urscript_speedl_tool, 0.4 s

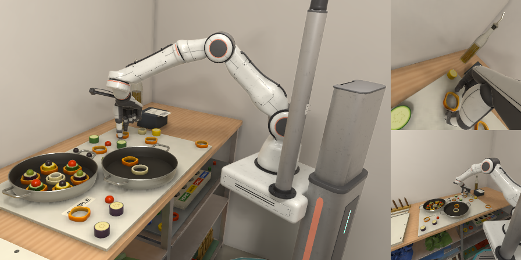R -283 559 1400, -1 100 0, 8 0 100, 41, tips 21 24 177, 22 110 178, 9 62 105, -14 57 94, -30 55 85. Base. Camera 599, 3 35 93, 100 -8 0

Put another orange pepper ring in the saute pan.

speedl(in_tool([-0.001, 0.000, 0.018, 0.00, -0.01, 0.00]), a=5)
rq_move(200)
set_thumb([0.000, 0.017, -0.001])
set_index([0.000, -0.023, -0.001])
set_middle([0.000, 0.000, 0.000])
set_ring([0.000, 0.000, 0.000])
set_little([0.000, 0.000, 0.000])
set_base([0.000, 0.000, 0.000])
